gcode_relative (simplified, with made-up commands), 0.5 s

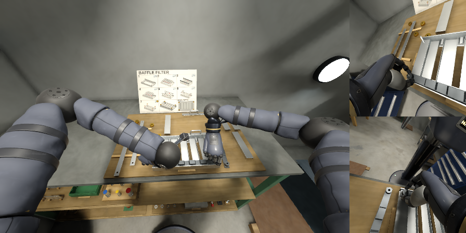R 405 -193 910, -5 -20 -98, -98 22 1, 9, tips 16 30 125, 17 62 126, 7 45 63, -10 43 56, -22 42 51. L 393 84 910, -1 0 -100, -68 -73 1, 9, tips 17 -30 125, 18 -62 126, 7 -45 63, -10 -43 56, -22 -42 51. Base. Camera 135 -1 1400, 76 0 -65, -1 -100 0

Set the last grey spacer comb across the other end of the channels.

T1 G91 G1 X7.0 Y-1.7 Z22.5 A1.2 B-0.7 C-2.5 S15.9
T1 M100 (thumb) -0.9 -5.0 0.2
T1 M100 (index) -1.9 5.1 0.3
T1 M100 (middle) 0.0 -1.0 7.1
T1 M100 (ring) 0.2 -2.0 6.5
T1 M100 (little) 0.0 -2.0 6.2
T2 G91 G1 X0.5 Y-7.9 Z21.1 A0.0 B-0.3 C-1.7 S15.0
T2 M100 (thumb) -1.7 4.4 0.2
T2 M100 (index) -1.5 -6.0 0.2
T2 M100 (middle) 0.0 2.1 8.3
T2 M100 (ring) 0.2 1.9 7.2
T2 M100 (little) 0.1 2.1 4.4
